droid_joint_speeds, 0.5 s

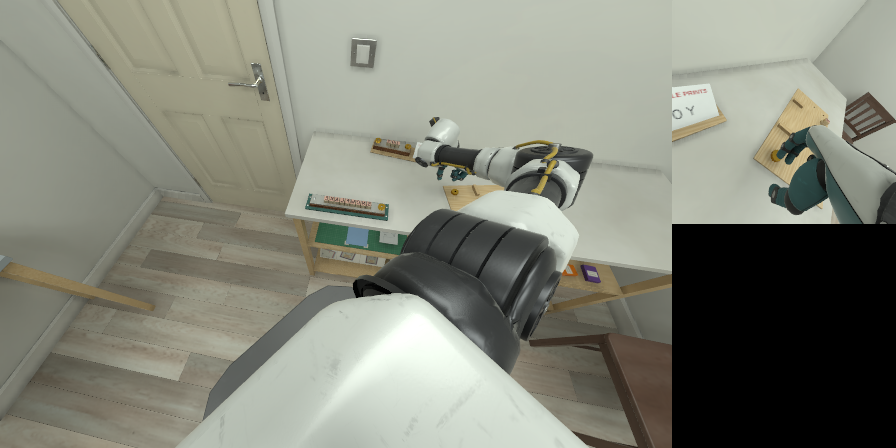R joints -27 74 76 47 -78 126, 188 -747 93, 0 0 -100, -63 -78 -1, 36, tips 15 21 124, 24 73 125, 6 72 125, -10 40 66, -21 39 60. Torso joints 420. Base. Head -43 58. Camera 42 -54 708, 38 -35 -85, -68 -73 0

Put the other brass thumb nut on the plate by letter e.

[0.38, -0.30, -0.52, -0.27, 0.05, -0.30, 0.62, 0.000, 0.000, 0.000, 0.000, 0.000, 0.000, 0.000, 0.000, 0.000, 0.000, 0.000, 0.000, 0.000, 0.000, 0.000, 0.000, 0.000, 0.000, 0.000, 0.00, 0.00]
